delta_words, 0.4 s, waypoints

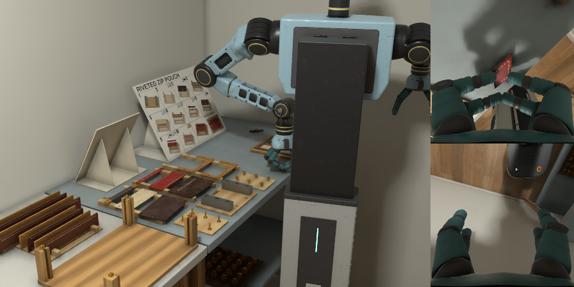R 695 544 1753, 0 100 0, -96 0 27, 112, tips 19 -66 131, 19 66 131, -19 66 131, -19 -66 131. L 236 733 1671, 1 100 -9, 100 0 6, 14, tips 19 15 109, 19 -15 109, -19 -6 108, -19 6 108. Base. Camera 739, 0 35 94, 100 0 0

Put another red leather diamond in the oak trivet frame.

R right 0t500500500i500500500m500500500r500500500 L right 7 up 27 away 64 ccw 4 close 14t500495497i500507496m500505496r500495496 B500500500
